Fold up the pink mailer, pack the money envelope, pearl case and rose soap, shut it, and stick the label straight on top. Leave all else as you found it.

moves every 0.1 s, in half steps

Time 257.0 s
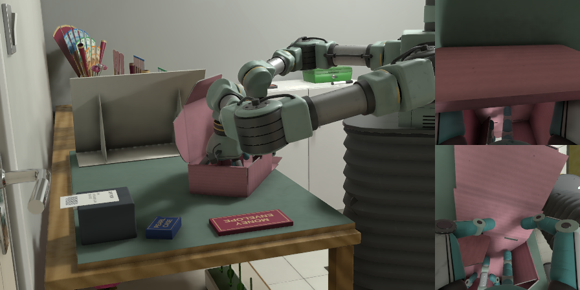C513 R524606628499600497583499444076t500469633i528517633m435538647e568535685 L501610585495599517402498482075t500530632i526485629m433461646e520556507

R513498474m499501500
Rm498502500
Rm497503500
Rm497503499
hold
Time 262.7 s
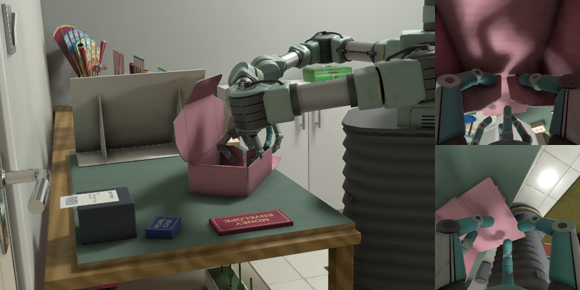C513 R531604655496599489598506518043t500469637i521512630m472516640e588532704 L514604624495599515402498483075t500530633i527485632m434462647e518552544

Rt500502494m500500494
Rt500500496i505503502m498501495
Rt500502499i500500501m499500500
R501498497t500505500i492495497m508495497
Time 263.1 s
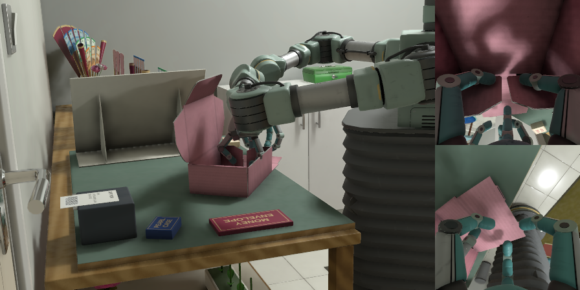C513 R531604655496599489598506518045t500469633i525514632m472516634e588532705 L515605624495599516402498483075t500530633i527485632m434462647e519553545

Rt500501500i501500500m502499498
Rt500503498i498499499m505497497
R503496496t500498500i505503502m497502500 L500498496
hold
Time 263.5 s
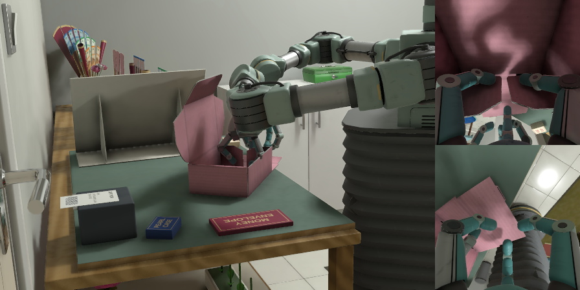C513 R531604655496599489598506518041t500471632i524514632m476514632e588532704 L514605624495599516402498483075t500530633i527485632m434462647e519553545

hold
hold
hold
R501504497489500504500e512510509 L502506499
R502512499477500508500 L502516499
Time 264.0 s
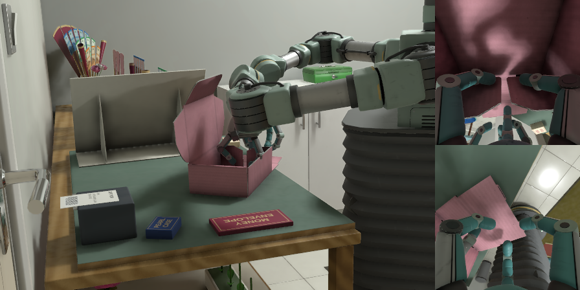C513 R531604654495599486598508518045t500470633i526515633m474515632e588532705 L514606624495599516402498483075t500530633i527485632m434462647e519553545

R502520499469500510500 L503526501
R502520499466500512500 L504528503
R502520499466500512500 L504528503
R502520499467500511500 L503526501
